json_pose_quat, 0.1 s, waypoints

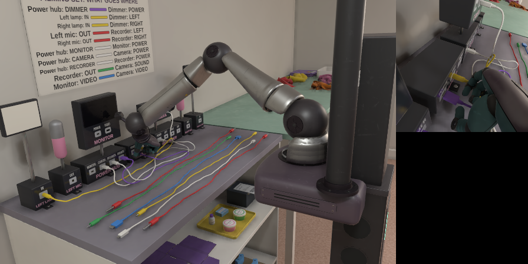R 714 -38 31, 43 -1 -90, 2 -100 2, 11, tips 18 28 106, 17 65 108, 6 44 74, -10 40 65, -21 38 59. Base. Camera -188 905 519, 53 -80 -30, -84 -54 -5
{"arm": {"position": [0.714, -0.038, 0.031], "rotation": [0.009, 0.975, 0.012, 0.222], "gripper": 0.011, "thumb": [0.018, 0.028, 0.106], "index": [0.017, 0.065, 0.108], "middle": [0.006, 0.044, 0.074], "ring": [-0.010, 0.040, 0.065], "little": [-0.021, 0.038, 0.059]}, "base": [0.000, 0.000, 0.000]}

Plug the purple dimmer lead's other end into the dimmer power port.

{"arm": {"position": [0.713, -0.036, 0.029], "rotation": [0.008, 0.974, 0.013, 0.224], "gripper": 0.004, "thumb": [0.018, 0.033, 0.106], "index": [0.018, 0.060, 0.108], "ring": [-0.010, 0.041, 0.066], "little": [-0.021, 0.039, 0.059]}, "base": [0.000, 0.000, 0.001]}
